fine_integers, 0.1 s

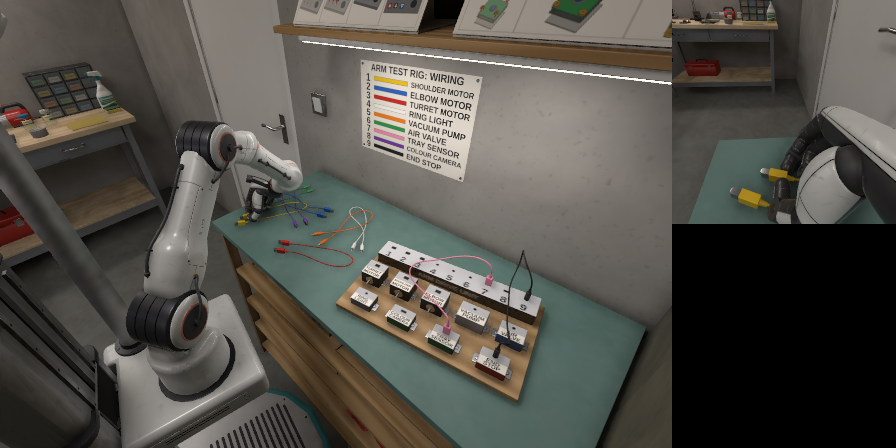R 367 546 -1, -53 9 -84, 17 99 -1, 0, tips 25 51 155, 26 81 157, 9 62 105, -14 57 94, -30 55 85. Base. Camera 157 -546 731, 38 70 -60, 85 -52 -7
36704,54638,-115,-2238,-25651,-554,0,2458,5120,15463,2568,8099,15708,897,6157,10525,-1392,5696,9401,-3042,5521,8491,0,0,0

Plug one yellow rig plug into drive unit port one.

36758,54599,168,-2239,-25650,-562,0,2658,6920,14563,2968,6299,14708,897,6057,10025,-1393,5696,9011,-2942,5621,8091,0,3,-1
